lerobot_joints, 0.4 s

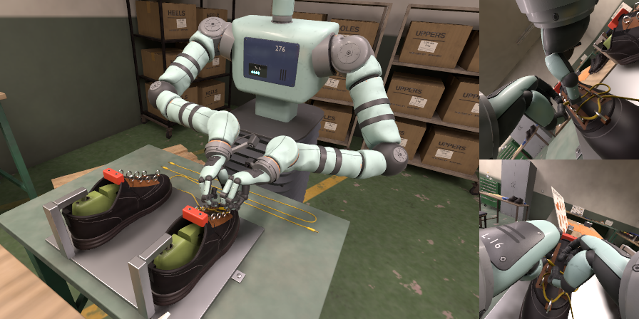R joints 64 17 -67 90 24 -75 126, 546 116 108, 28 48 -83, 96 -10 27, 5, tips 14 26 91, 15 52 92, 6 37 62. L joints 30 41 -43 114 -7 -59 82, 552 139 111, 66 -8 -75, -73 17 -66, 0, tips 14 -32 90, 16 -44 92, 5 -37 55. Torso joints 243. Base. Camera 927 361 491, -76 -41 -50, -50 86 6
{"right_j1.pos": 64.0, "right_j2.pos": 17.2, "right_j3.pos": -67.0, "right_j4.pos": 89.6, "right_j5.pos": 24.2, "right_j6.pos": -74.7, "right_j7.pos": 125.7, "right_grip.pos": 7, "right_thumb_x.pos": 14.5, "right_thumb_y.pos": 26.3, "right_thumb_z.pos": 90.6, "right_index_x.pos": 14.8, "right_index_y.pos": 51.9, "right_index_z.pos": 91.9, "right_middle_x.pos": 5.8, "right_middle_y.pos": 36.5, "right_middle_z.pos": 62.3, "left_j1.pos": 29.5, "left_j2.pos": 40.9, "left_j3.pos": -42.9, "left_j4.pos": 113.7, "left_j5.pos": -7.3, "left_j6.pos": -58.7, "left_j7.pos": 82.2, "left_grip.pos": 0, "left_thumb_x.pos": 14.4, "left_thumb_y.pos": -32.4, "left_thumb_z.pos": 90.5, "left_index_x.pos": 15.9, "left_index_y.pos": -44.1, "left_index_z.pos": 92.2, "left_middle_x.pos": 5.3, "left_middle_y.pos": -37.4, "left_middle_z.pos": 55.0, "t1.pos": 242.8, "forward.pos": 0.0, "left.pos": 0.0, "turn_left.pos": 0.0}

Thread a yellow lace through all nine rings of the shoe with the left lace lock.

{"right_j1.pos": 63.6, "right_j2.pos": 20.6, "right_j3.pos": -66.6, "right_j4.pos": 94.2, "right_j5.pos": 25.9, "right_j6.pos": -76.4, "right_j7.pos": 125.8, "right_grip.pos": 6, "right_thumb_x.pos": 14.5, "right_thumb_y.pos": 26.2, "right_thumb_z.pos": 90.6, "right_index_x.pos": 14.6, "right_index_y.pos": 52.0, "right_index_z.pos": 91.9, "right_middle_x.pos": 5.7, "right_middle_y.pos": 36.5, "right_middle_z.pos": 61.5, "left_j1.pos": 29.5, "left_j2.pos": 41.0, "left_j3.pos": -42.9, "left_j4.pos": 113.7, "left_j5.pos": -7.3, "left_j6.pos": -58.7, "left_j7.pos": 82.2, "left_grip.pos": 0, "left_thumb_x.pos": 14.9, "left_thumb_y.pos": -36.8, "left_thumb_z.pos": 88.5, "left_index_x.pos": 16.6, "left_index_y.pos": -40.2, "left_index_z.pos": 90.0, "left_middle_x.pos": 5.3, "left_middle_y.pos": -37.3, "left_middle_z.pos": 54.8, "t1.pos": 242.8, "forward.pos": -0.1, "left.pos": 0.1, "turn_left.pos": 0.0}
